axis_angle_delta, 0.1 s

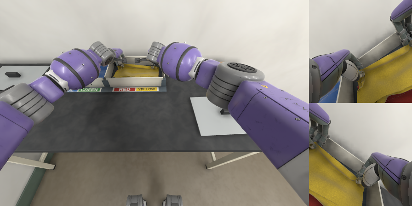R 743 13 46, 26 1 -97, 96 5 26, 0, tips 15 33 124, 21 47 125, 4 48 126, -13 47 122. L 740 186 46, 26 -1 -97, -97 3 -26, 0, tips 19 -45 122, 22 -58 124, 6 -50 125, -13 -51 122. Base. Head 0 54. Camera 169 0 470, 58 0 -81, 0 -100 0

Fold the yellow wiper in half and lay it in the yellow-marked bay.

right position: 0.4 0.0 -0.8; thumb: 0.5 3.9 -1.9; index: -0.3 -2.1 -1.1; middle: 0.1 -1.2 -0.7; ring: 0.0 0.0 0.0
left position: 0.5 -0.1 -0.7; rotation: -0.49 -0.69 -0.52 0.1; thumb: 0.1 -2.8 -1.6; index: -0.2 1.6 -0.7; middle: -0.2 1.1 -0.6; ring: 0.0 0.0 0.0
base: 0.0 0.0 0.0
